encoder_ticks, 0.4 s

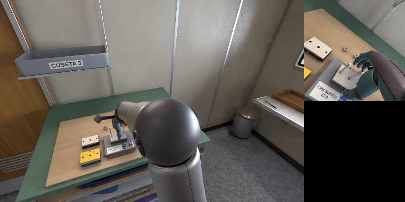R joints -23 20 -17 101 18 23 -8, 588 105 87, 0 9 -100, 100 7 1, 70, tips 15 4 125, 21 89 125, 4 90 125, -13 90 121, -28 92 108. Torso joints 600. Base. Camera 26 124 625, 79 -29 -55, -34 -94 0
1791,2275,1854,3192,2254,2314,1954,70,15,4,125,21,89,125,4,90,125,-13,90,121,-28,92,108,600,0,0,2048

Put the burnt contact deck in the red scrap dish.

1819,2305,1888,3217,2284,2257,1923,70,15,4,124,21,90,125,4,90,125,-13,90,121,-28,92,108,600,0,0,2048
